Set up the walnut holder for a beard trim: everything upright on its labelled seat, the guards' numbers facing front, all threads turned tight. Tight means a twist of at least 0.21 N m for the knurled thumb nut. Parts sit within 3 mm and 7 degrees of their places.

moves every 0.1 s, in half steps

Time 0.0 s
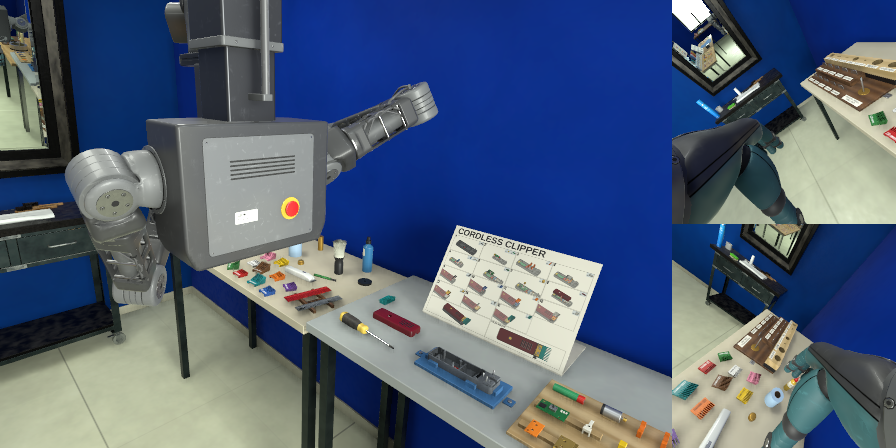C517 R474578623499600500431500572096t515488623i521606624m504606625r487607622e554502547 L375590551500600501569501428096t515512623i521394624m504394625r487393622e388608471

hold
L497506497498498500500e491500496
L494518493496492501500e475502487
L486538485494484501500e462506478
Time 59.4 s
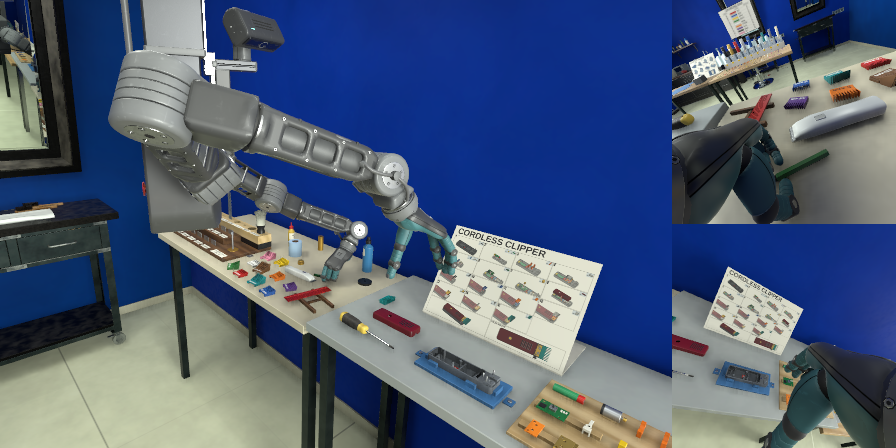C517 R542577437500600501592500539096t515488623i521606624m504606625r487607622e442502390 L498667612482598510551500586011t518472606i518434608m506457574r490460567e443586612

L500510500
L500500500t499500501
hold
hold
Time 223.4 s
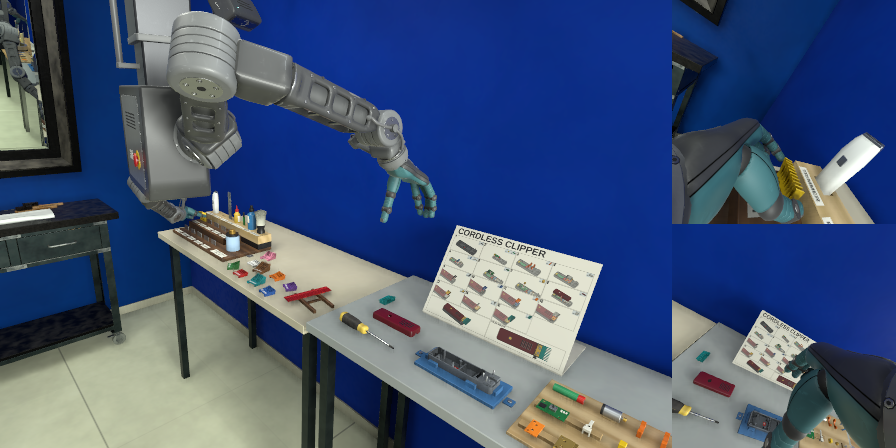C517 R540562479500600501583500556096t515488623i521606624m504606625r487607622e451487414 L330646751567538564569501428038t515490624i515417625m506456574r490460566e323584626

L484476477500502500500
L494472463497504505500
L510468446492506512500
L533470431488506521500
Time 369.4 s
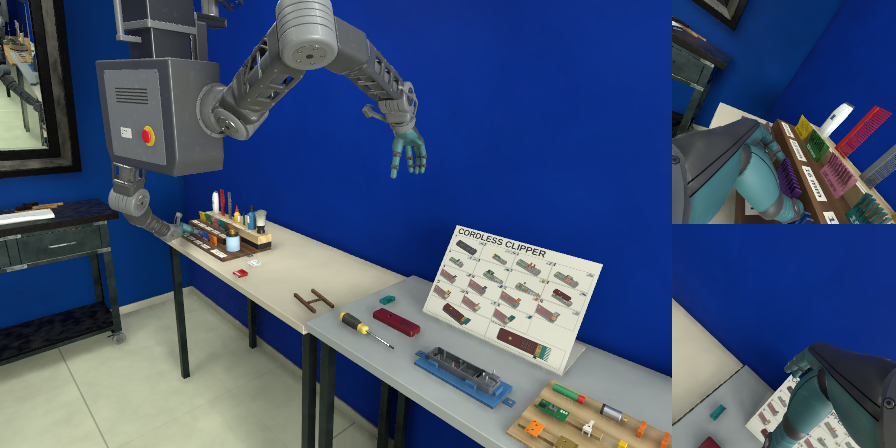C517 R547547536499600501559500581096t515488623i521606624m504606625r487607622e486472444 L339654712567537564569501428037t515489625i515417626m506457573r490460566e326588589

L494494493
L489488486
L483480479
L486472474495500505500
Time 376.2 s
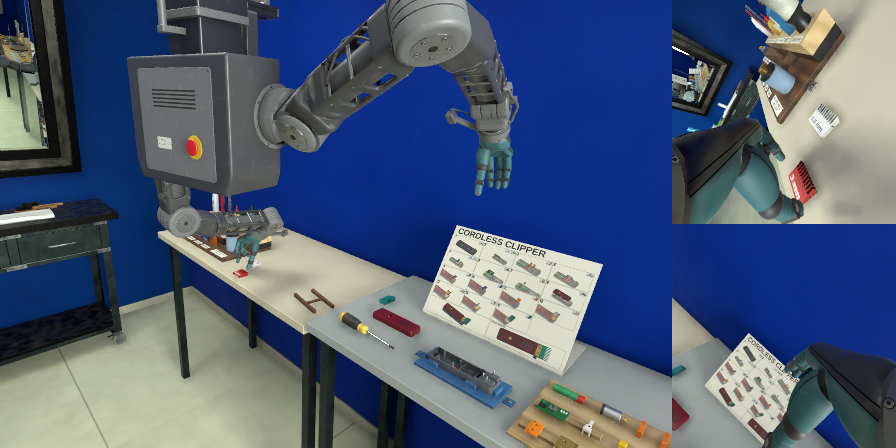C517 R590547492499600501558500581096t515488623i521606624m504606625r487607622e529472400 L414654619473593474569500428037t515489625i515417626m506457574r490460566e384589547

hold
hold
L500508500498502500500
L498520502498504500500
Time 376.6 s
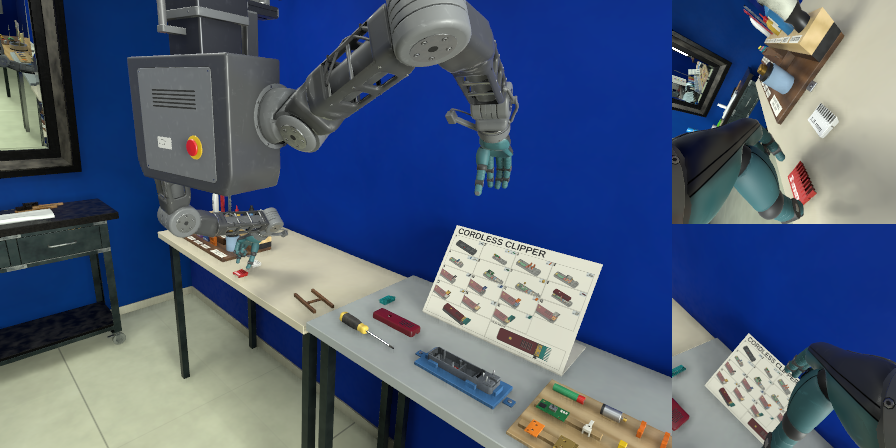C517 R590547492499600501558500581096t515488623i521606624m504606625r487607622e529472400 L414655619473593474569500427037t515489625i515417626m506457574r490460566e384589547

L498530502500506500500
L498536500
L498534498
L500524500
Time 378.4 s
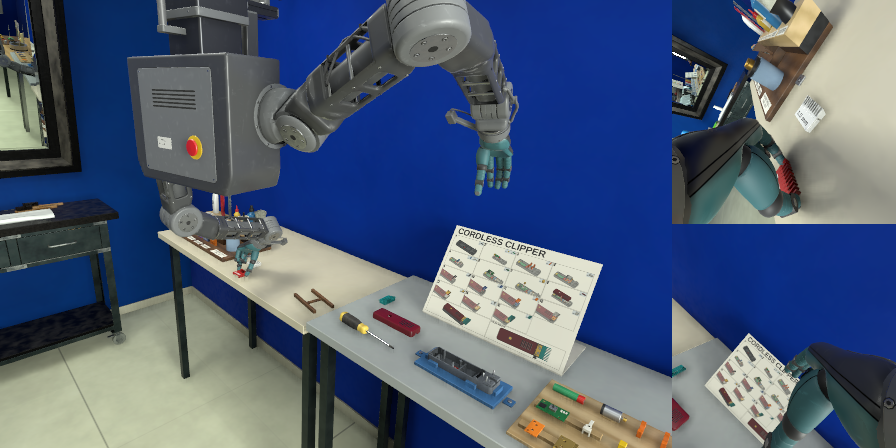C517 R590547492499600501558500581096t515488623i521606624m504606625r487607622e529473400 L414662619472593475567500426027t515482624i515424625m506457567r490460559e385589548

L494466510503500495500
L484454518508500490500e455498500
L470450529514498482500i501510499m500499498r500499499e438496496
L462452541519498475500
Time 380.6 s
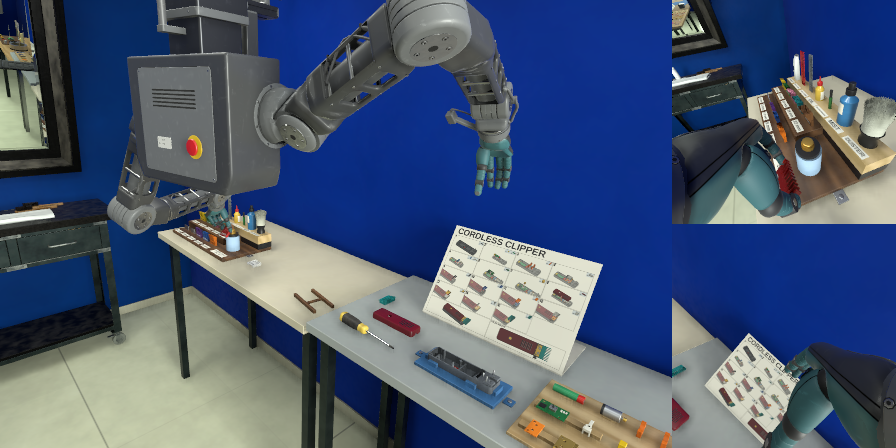C517 R590547492499600501558500581096t515488623i521606624m504606625r487607622e529472400 L390630650532592523570493429028t515482624i515424626m506455562r489457556e353584538

L502502500
hold
hold
hold
B500504500
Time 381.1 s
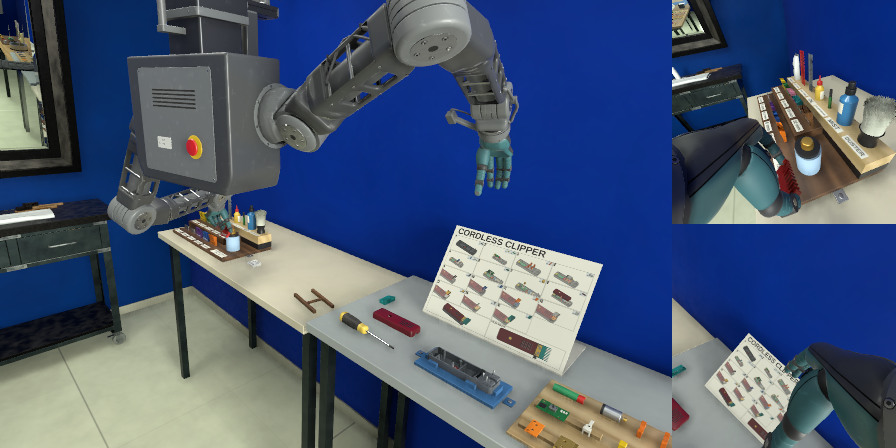C517 R590547492499600501558500581096t515488623i521606624m504606625r487607622e529472400 L390630650532592523570493429028t515482624i515424626m506455562r489457556e354584538

B502513500
B505525500
B507538500
B509550500
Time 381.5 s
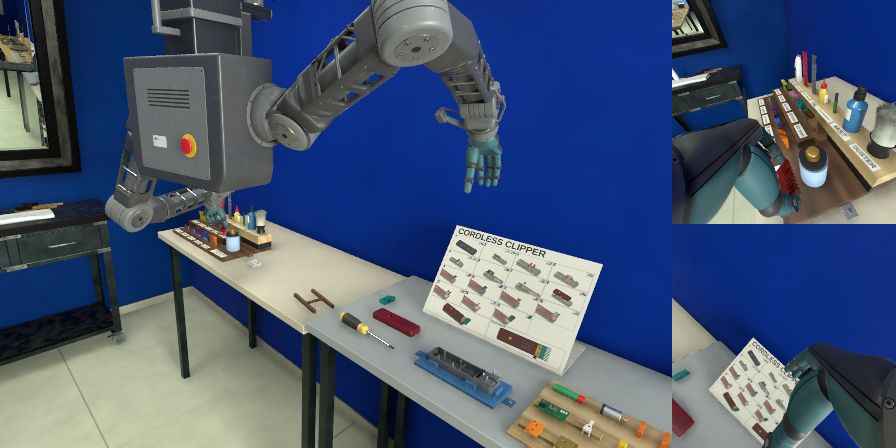C517 R583546499499600501558500581096t515488623i521606624m504606625r487607622e523472407 L384630657532592523570493429028t515482624i515424626m506455562r489457556e347584544

B511558500
B512563500
B512564500
B512563500
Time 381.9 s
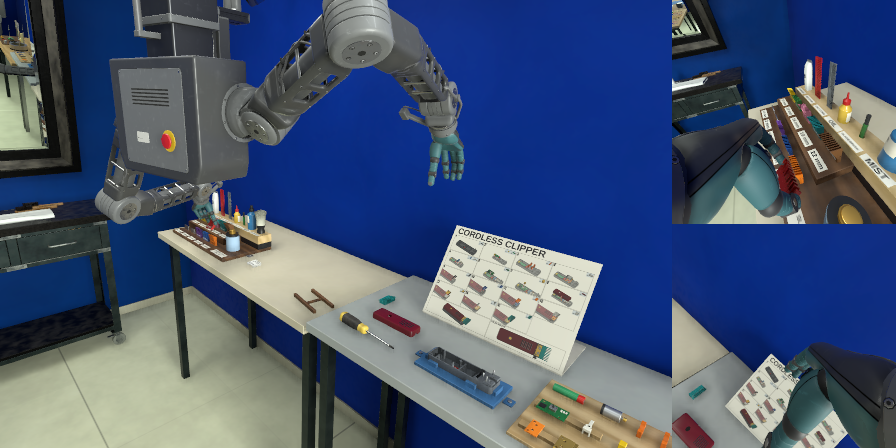C517 R565547517499600501558500581096t515488623i521606624m504606625r487607622e505472425 L366630676532592523570493429028t515482624i515424626m506455562r489457556e329584563

L500500500 B511558500
B509550499
B507539499
B505527500
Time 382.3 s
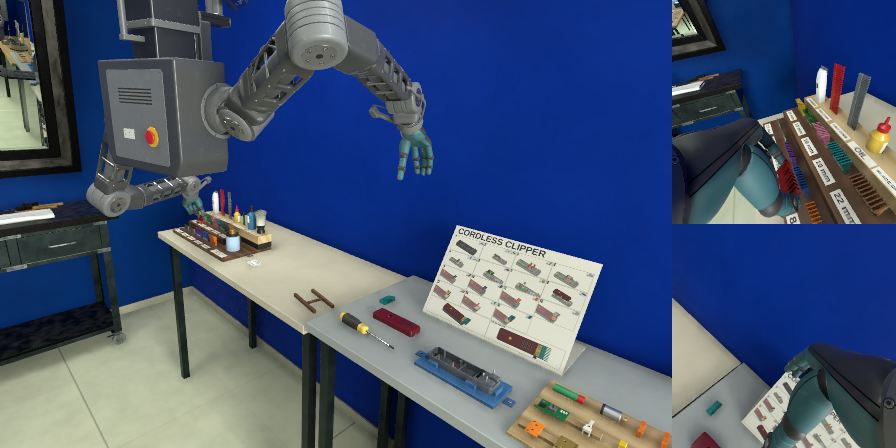C517 R550547533499600501559500581096t515488623i521606624m504606625r487607622e489472441 L351630692532592523569493428028t515482624i515424626m506455562r489457556e314584579

B503513501
hold
hold
hold
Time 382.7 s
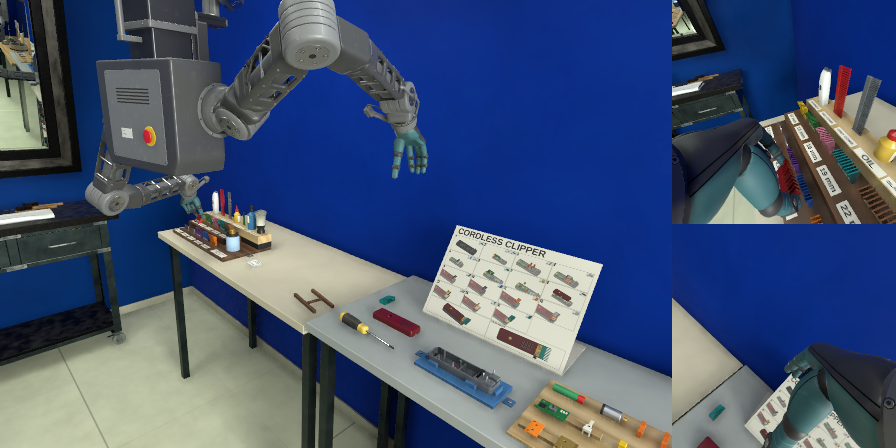C517 R548547536500600500558500581096t515488623i521606624m504606625r487607622e487472444 L349630694533592522570493429028t515482624i515424626m506455562r489457556e312584581

hold
hold
hold
L494502508503500495500
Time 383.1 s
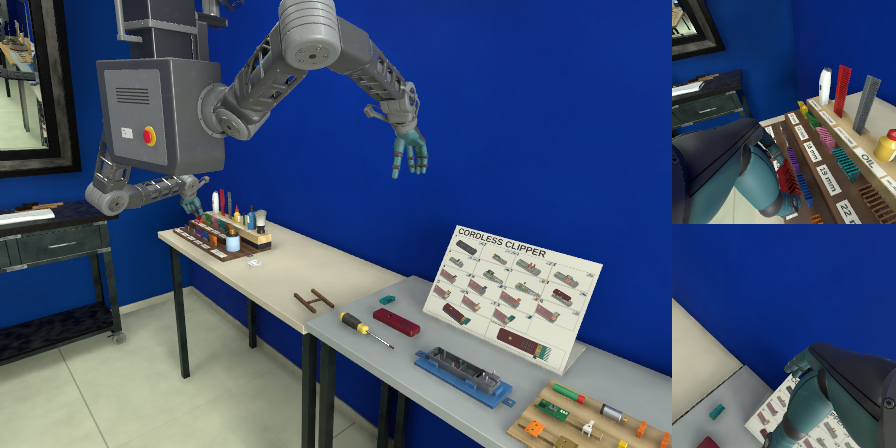C517 R548547536499600500558500581096t515488623i521606624m504606625r487607622e487472443 L349630694532592523570493429028t515482624i515424626m506455562r489457556e312584581

L487506515508498490500t499490498
L475512526513498485500
L467516536517498478500
L459518544522498472500
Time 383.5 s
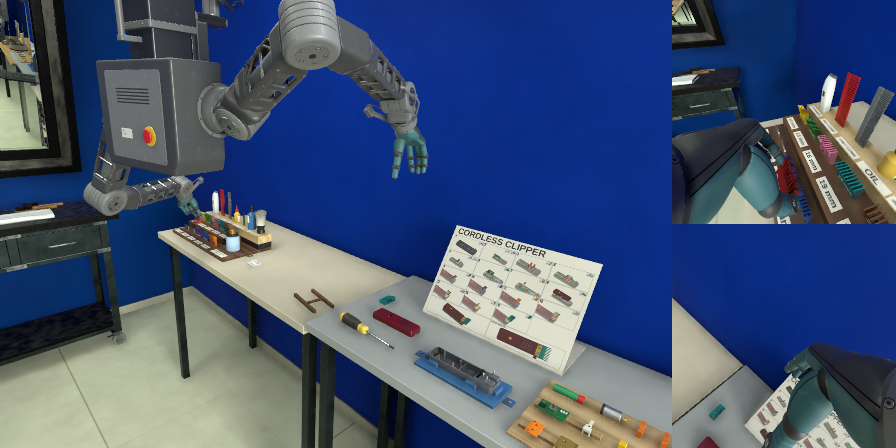C517 R548547536499600501558500581096t515488623i521606624m504606625r487607622e487472443 L345632699542586530569491429028t513482624i515424626m506455562r489457556e311584580

L457518547524496472500t502490499
L457520547524496472500
L458520549524496472500
L456520549524496470500
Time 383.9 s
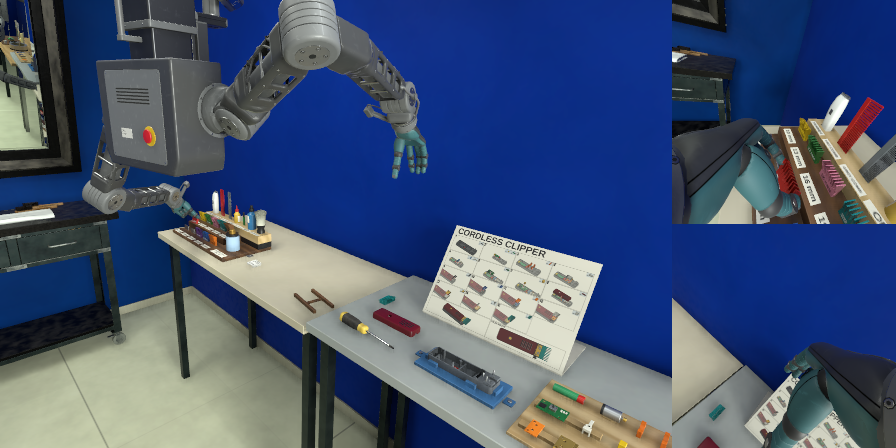C517 R548547536499600501558500581096t515488623i521606624m504606625r487607622e487472444 L337636710557569544569489428028t514482624i515424626m506455562r489457556e309583583

L458520549524496470500
L458524551522496472500
L460528548522496472500
L462534541519496477500
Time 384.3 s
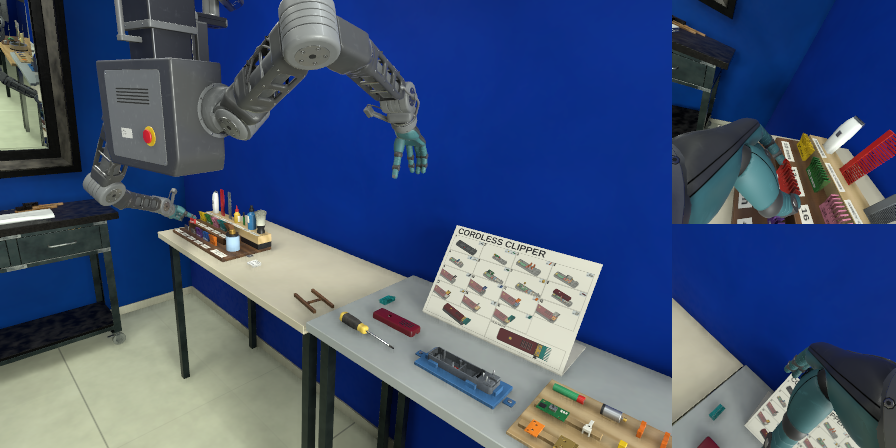C517 R548547536499600501558500581096t515488623i521606624m504606625r487607622e487472443 L329640720569548555568486428028t515482624i515424626m506455562r489457556e303578594

L466536530514496482500
L480530519510498490500
L490522509
hold
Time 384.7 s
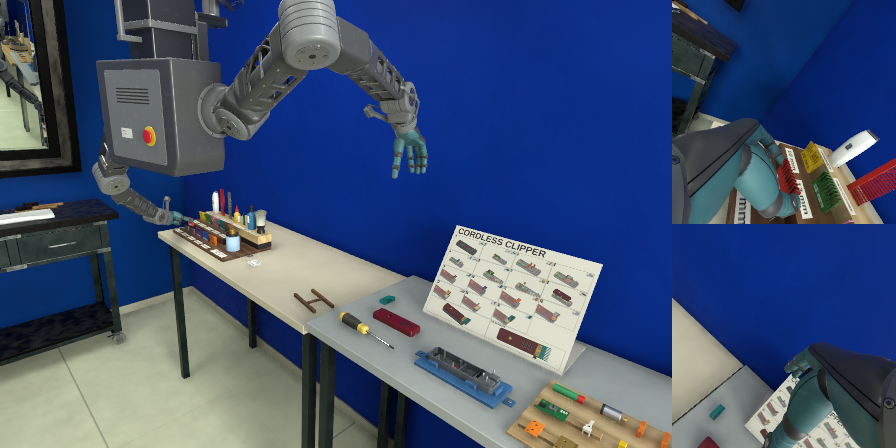C517 R548547536499600500558500581096t515488623i521606624m504606625r487607622e487472444 L325646725572537559567486428028t515482624i515424626m506455562r489457556e303573607

L500506500
hold
hold
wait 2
L502500498
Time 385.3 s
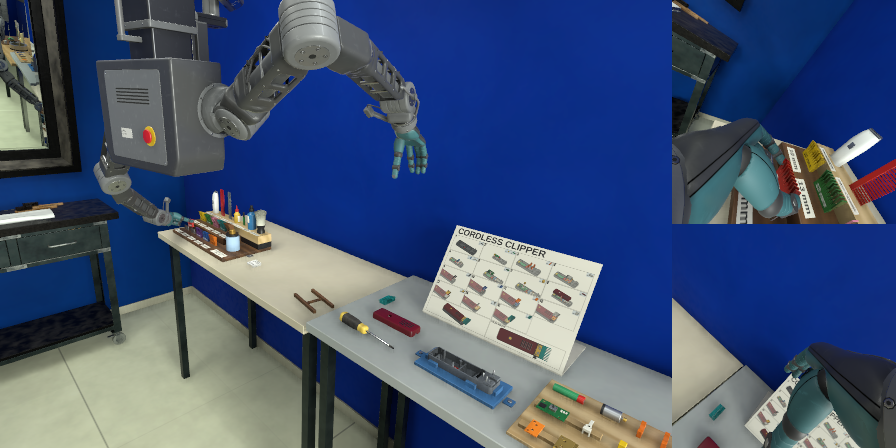C517 R548547536499600501558500581096t515488623i521606624m504606625r487607622e487472444 L325647725572537559567486428028t515482624i515424626m506455562r489457556e304573607

L502498498
hold
hold
hold
L502502502
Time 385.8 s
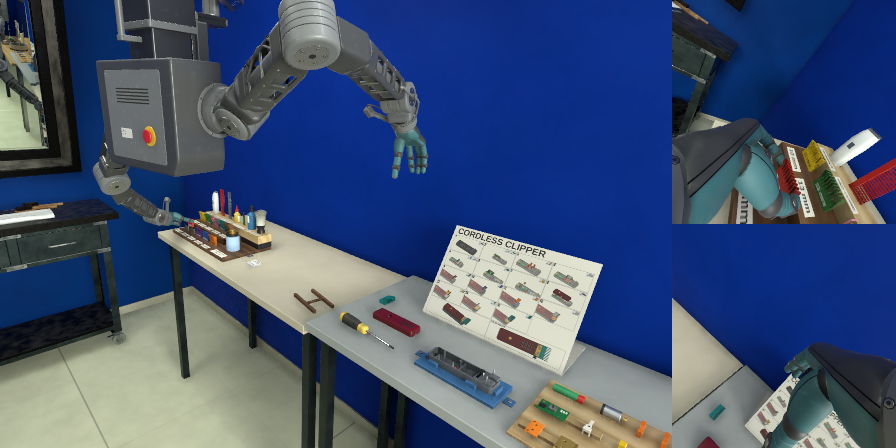C517 R548547536499600501558500581096t515488623i521606624m504606625r487607622e487472444 L325646725571537559567485428028t515482624i515424626m506455562r489457556e304573607

L503508503502500500500
L503510503502500502500
L503510503502500502500
L500510502
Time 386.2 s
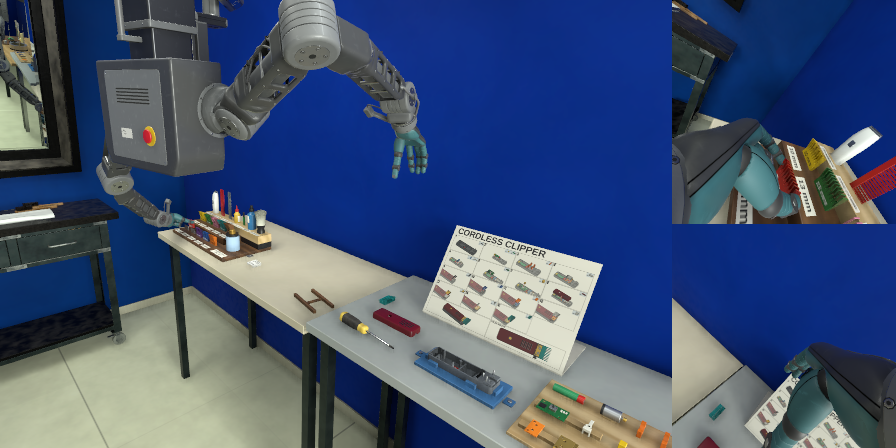C517 R548547536499600500558500581096t515488623i521606624m504606625r487607622e487472444 L325648725571537560567487427028t515482624i515424626m506455562r489457556e306573609

L503508503
L505504505
L507502503
L505502497
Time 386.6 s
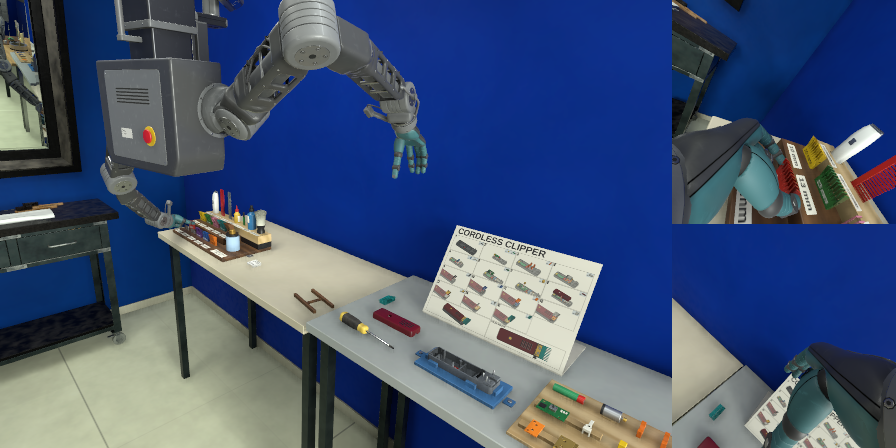C517 R548547536499600501558500581096t515488623i521606624m504606625r487607622e487472444 L326649726571537560567487427028t515482624i515424626m506455562r489457556e308573610

L505504495502500502500
L505508495505500505500
L505510495508500508500
L503510495510498510500
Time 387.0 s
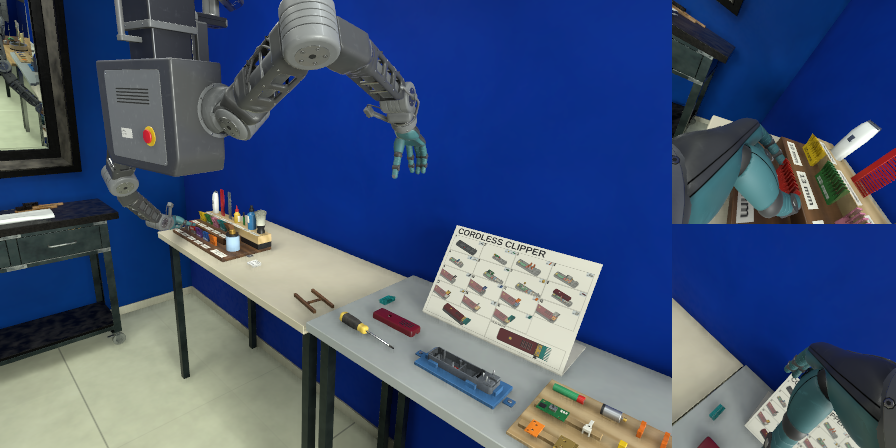C517 R548547536499600501558500581096t515488623i521606624m504606625r487607622e487472444 L327651725570537561568492427028t515482624i515424626m506455562r489457556e310575609

L501510496510498510500
L503510497510498508500
L502510498
L502512500503498503500
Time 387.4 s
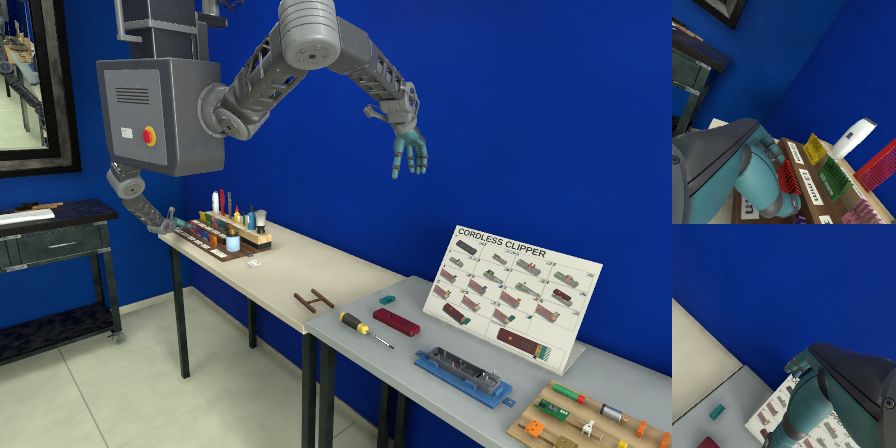C517 R548547536499600500558500581096t515488623i521606624m504606625r487607622e487472444 L327653724567537564569500428028t515483624i515424626m506455562r489457556e315577610

L498512500
L500512500500500500500
L498508500
hold
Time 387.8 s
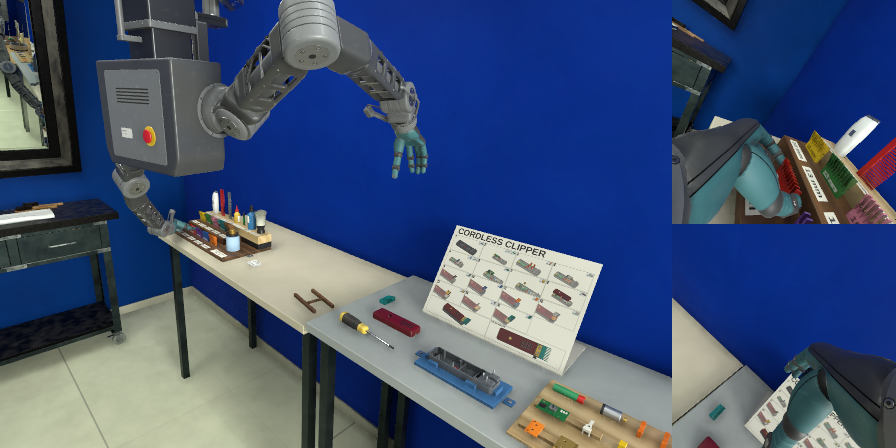C517 R548547536499600501558500581096t515488623i521606624m504606625r487607622e487472444 L327655724567537565569501428028t516483624i515425626m506455562r489457556e318576613

L502500500
hold
hold
L500500500
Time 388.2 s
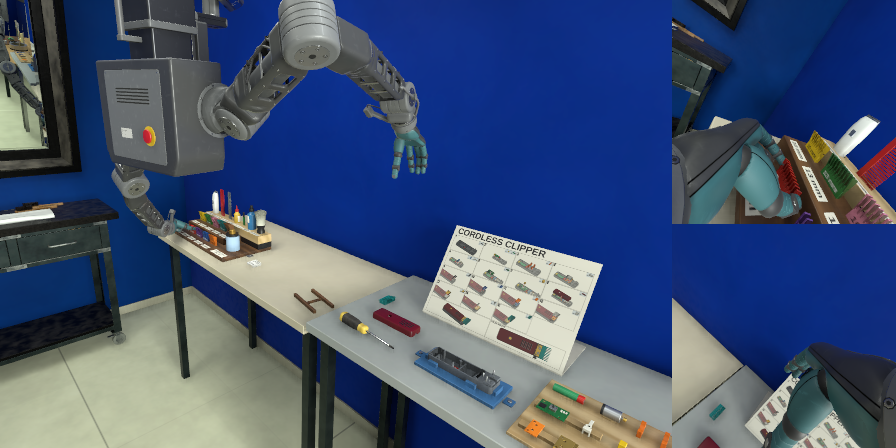C517 R548547536499600501558500581096t515488623i521606624m504606625r487607622e487472444 L327655724567537565569501428028t515483624i515425626m506455562r489457556e317577612

hold
hold
Lt500493499i500506499
L502500500t500499500i500501500
Lt500502500i500498500
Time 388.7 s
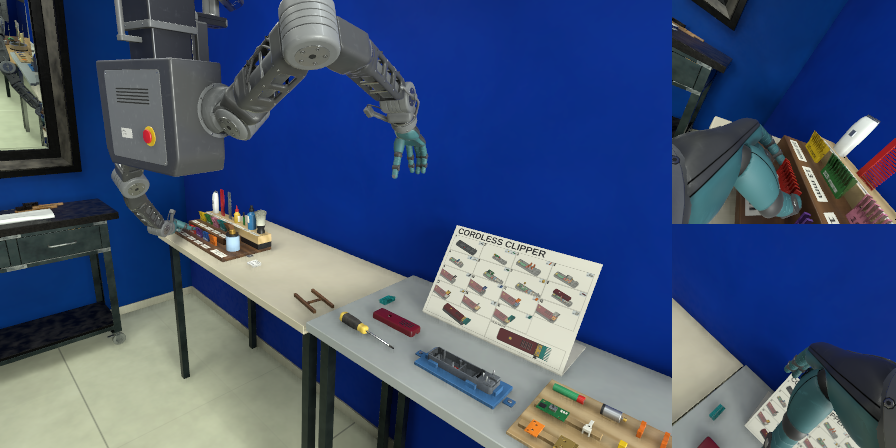C517 R548547536499600501558500581096t515488623i521606624m504606625r487607622e487472444 L327655724567537565569501428029t515484624i515424626m506455562r489457556e317577612

Lt500504500i500496500
Lt500506500i500493500m500501502r500501501
Lt500504500m500501506r500501505
Li500497500
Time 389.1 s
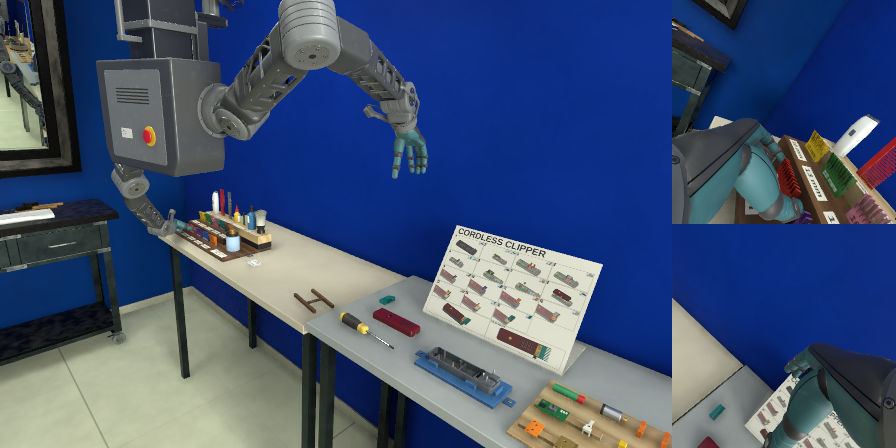C517 R548547536499600501558500581096t515488623i521606624m504606625r487607622e487472444 L327655724567537564569501428037t515489624i515417626m506456565r489458558e317577612

Lm500500506r501501506
Lm500500506r501501505
hold
L498498498m500500503r500501502
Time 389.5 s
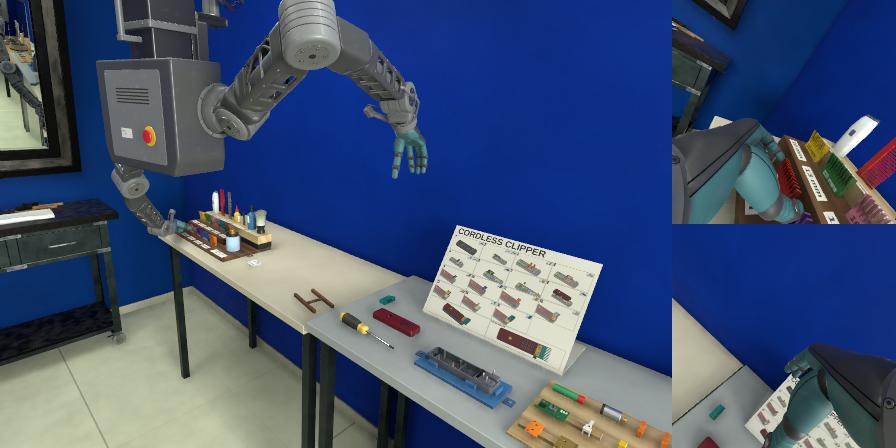C517 R548547536499600501558500581096t515488623i521606624m504606625r487607622e487472444 L327655724567537564569501428038t515489624i515417626m506456573r490459565e317577612

L494494493
L489488486
L484478477498502500500
L493468471492504500500
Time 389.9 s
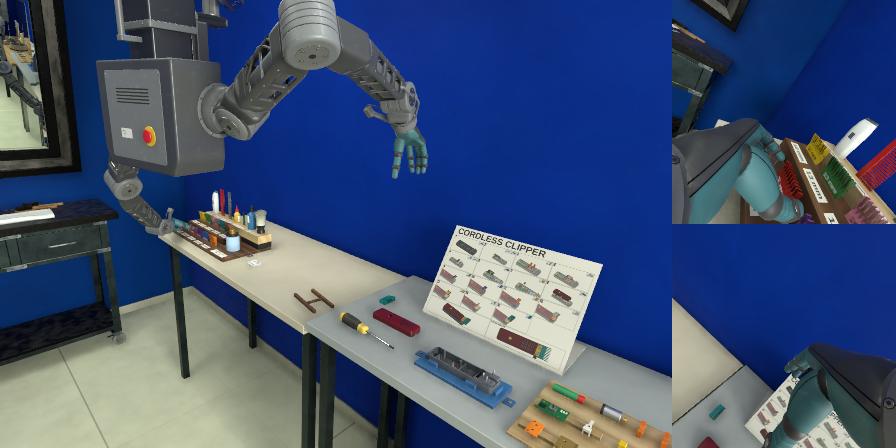C517 R548547536499600501558500581096t515488623i521606624m504606625r487607622e487472443 L326652722567538564569500428038t515489624i515417626m506456574r490460566e311577606

L514458464484506502500
L538456459476508501500
L556460457470512503500
L566466456466514502500
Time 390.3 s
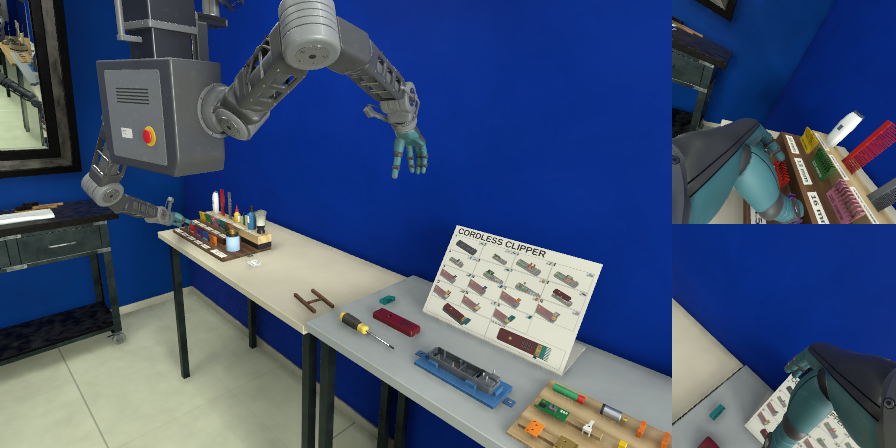C517 R548547536499600501558500581096t515488623i521606624m504606625r487607622e487472443 L331644713569549554565490425038t515489624i515417626m506456574r490460566e304579589

L570470455464514502500
L569474453462514503500e501504475
L567476454462514505500
L566476456462514505500
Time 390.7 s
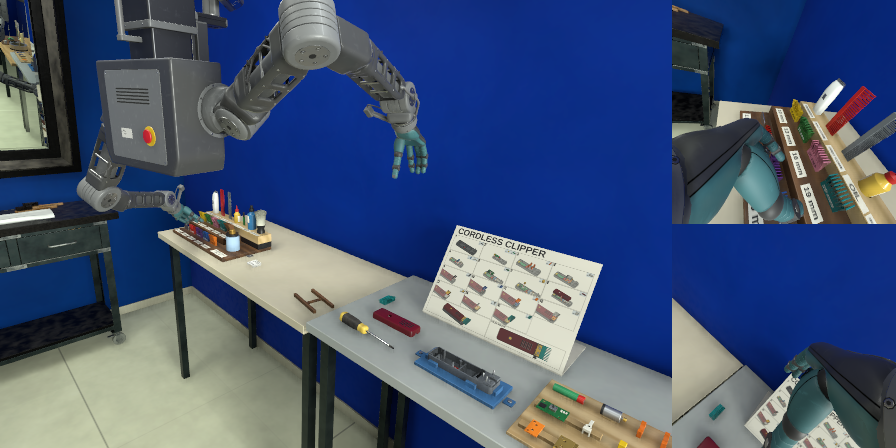C517 R548547536499600501558500581096t515488623i521606624m504606625r487607622e487472444 L345639703572562532559471424038t515489624i515417626m506456574r490460566e305581582

L568476456462514503500
L568476456462516503500
L568476456462516503500
L568478456462514505500
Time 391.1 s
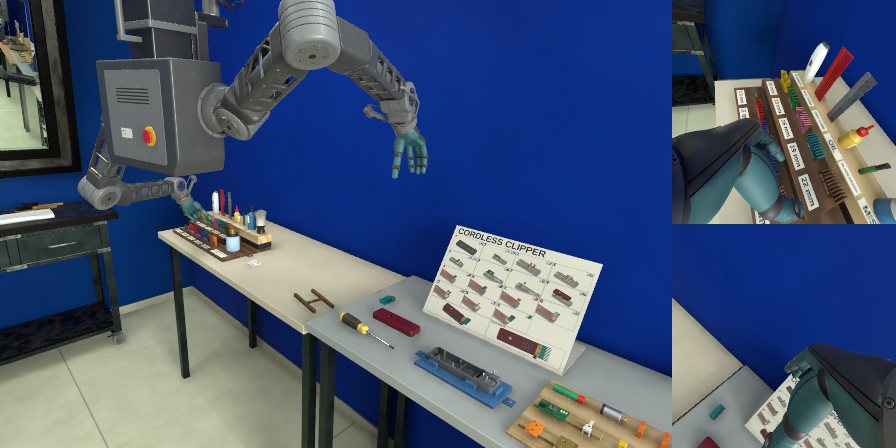C517 R548547536499600500558500581096t515488623i521606624m504606625r487607622e487472444 L358634692572569508553453429038t515489624i515417626m506456574r490460566e304580585

L570478455464514504500
L570478455467514508500e508494545
L570478455473512514500
L570476455481512523500
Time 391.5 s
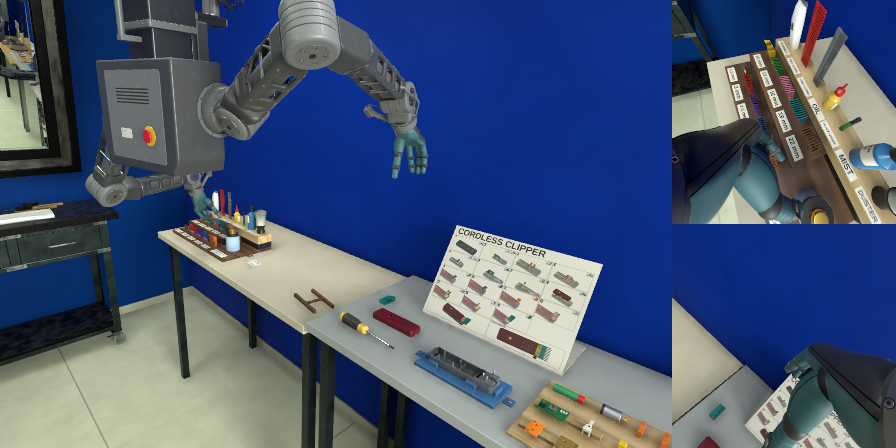C517 R548547536499600500558500581096t515488623i521606624m504606625r487607622e487472444 L372629682567573485550441437038t515489624i515417626m506456574r490460566e307580593

L571476453489510531500
L571476453496510536500
L572478455499510539500
L571484453499510539500
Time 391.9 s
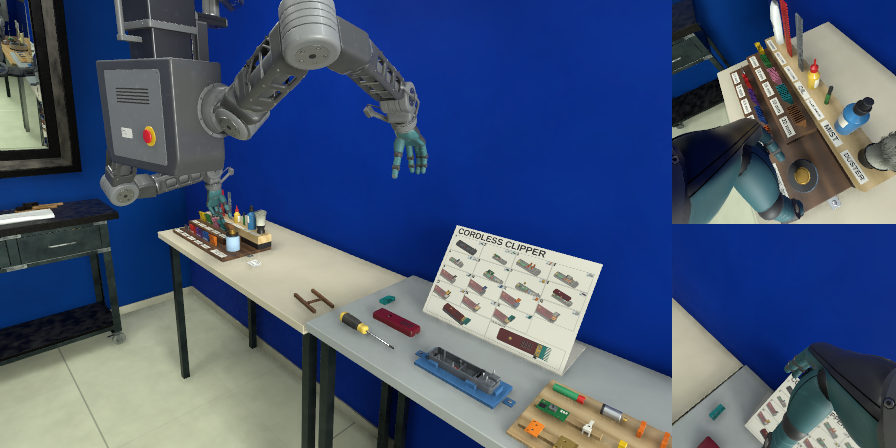C517 R548547536499600500558500581096t515488623i521606624m504606625r487607622e487472444 L386625672546586478560452436038t515489624i515417626m506456574r490460566e315581601

L571492453499508539500
L571508451498508537500
L571526453498510537500
L569544453499510539500
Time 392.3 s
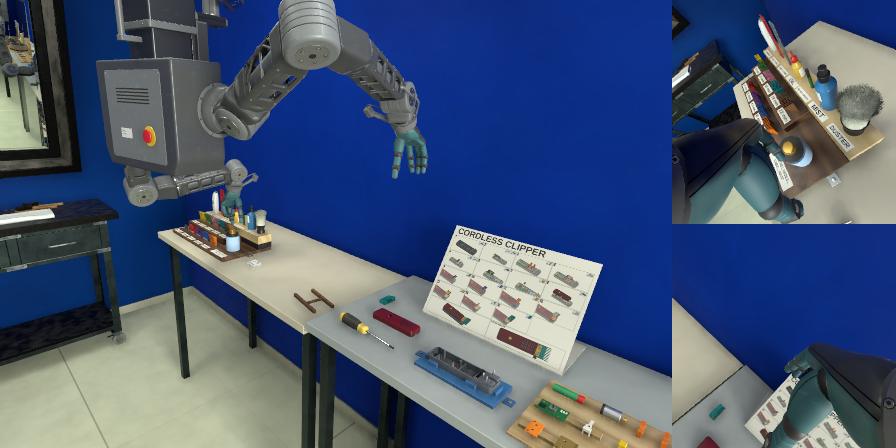C517 R548547536499600500558500581096t515488623i521606624m504606625r487607622e487472444 L400627662520595475567469432038t515489624i515417626m506456574r490460566e330583607

L569558453499510539500e594502516
L571568451499508539500e603500509
L571572451498508537500e613494499
L569572453500508535500e617488492
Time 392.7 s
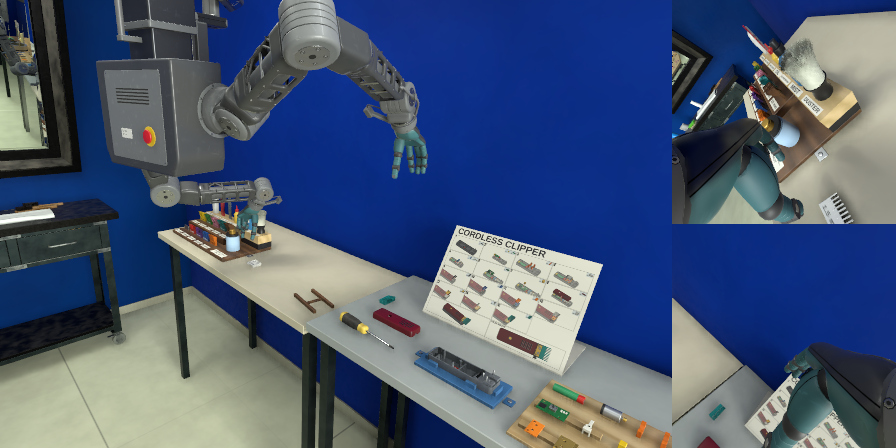C517 R548547536499600500558500581096t515488623i521606624m504606625r487607622e487472444 L414640651491596474569487428038t515489624i515417626m506456574r490460566e352583609

L559570460499508531500
L544562469499506525500
L525546482501504514500
L510528491501502506500
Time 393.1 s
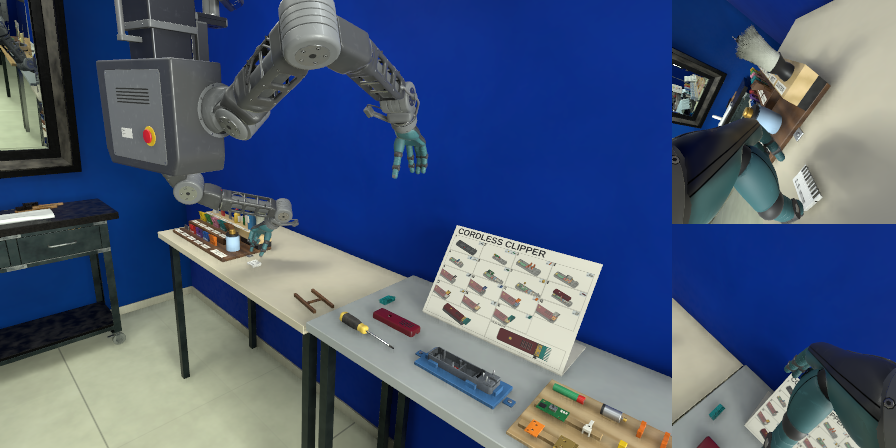C517 R548547536500600500558500581096t515488623i521606624m504606625r487607622e487472444 L423653645472593475567500425038t515489624i515417626m506456574r490460566e372579606

L500514498
hold
hold
hold
hold
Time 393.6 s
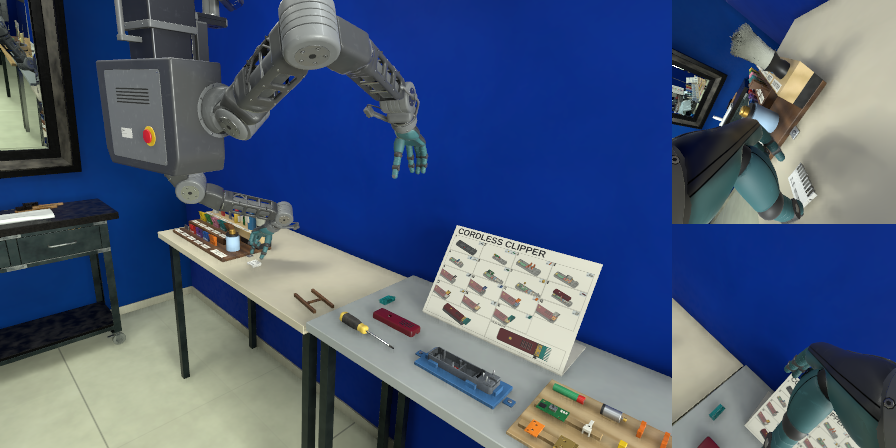C517 R548547536499600501558500581096t515488623i521606624m504606625r487607622e487472444 L423654644472593475566500425038t515489624i515417626m506456574r490460566e373578606

hold
L498500500
hold
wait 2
L500508500
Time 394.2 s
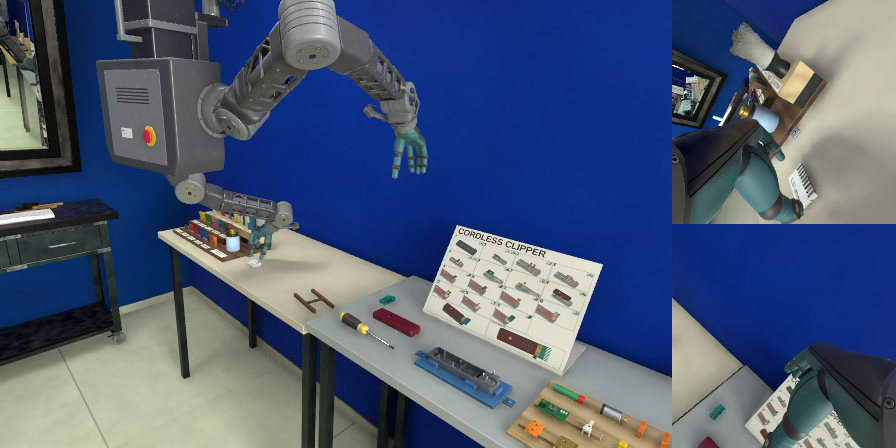C517 R548547536499600501558500581096t515488623i521606624m504606625r487607622e487472444 L423654644472593475566500425038t515489624i515417626m506456574r490460566e373578606

L500518500
L500528500500502500500
L500534500
L500532498e515490505
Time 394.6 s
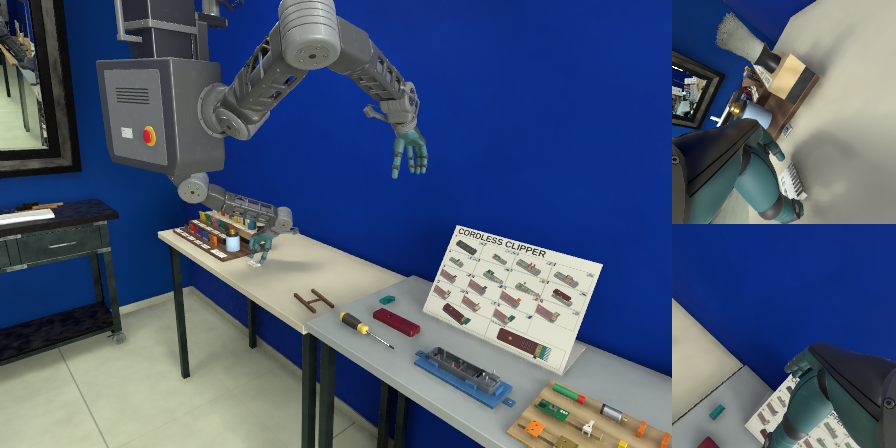C517 R548547536499600500558500581096t515488623i521606624m504606625r487607622e487472444 L423660644471593475566500425038t515489624i515417626m506456574r490460566e376577605

L500524500e510490510
Le504494507
hold
L500502498
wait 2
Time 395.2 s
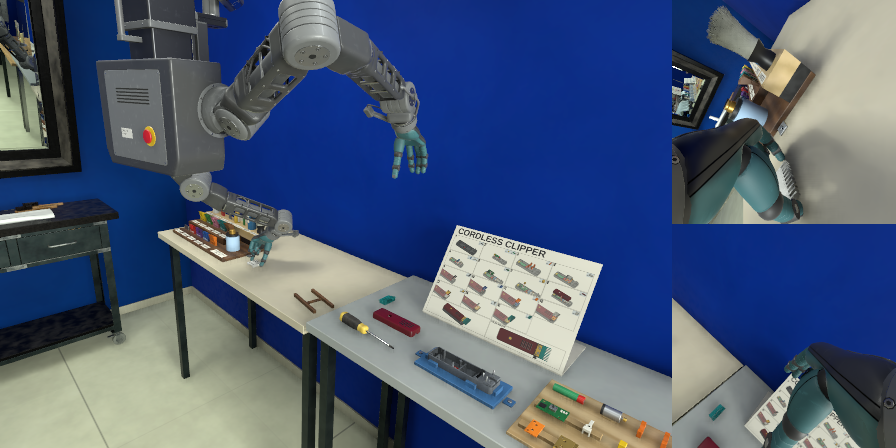C517 R548547536499600501558500581096t515488623i521606624m504606625r487607622e487472444 L423663645472593475566500425038t515489624i515417626m506456574r490460566e378576606

Lt501494500i500505500
Lt501498500i500501500
Lt501494500i501506500m500500499r500500499
Lt501489499i501510499m500500497r500500497
